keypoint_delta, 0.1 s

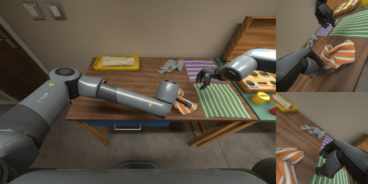R 358 446 408, 1 100 0, 10 -1 99, 40, tips 17 19 124, 26 75 125, 6 77 124, -15 75 121. L 166 493 327, 0 100 1, -42 1 -91, 0, tips 14 -41 124, 24 -51 125, 6 -50 126, -13 -48 121. Base. Head 0 52. Camera 1417, 0 79 62, 100 0 0

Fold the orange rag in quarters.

R494502517496500507505500493t500505499i500496499m500497499r500500500 L493498498495500498505500503t506469486i499517492m500512493r500500500 B500500500 E501500
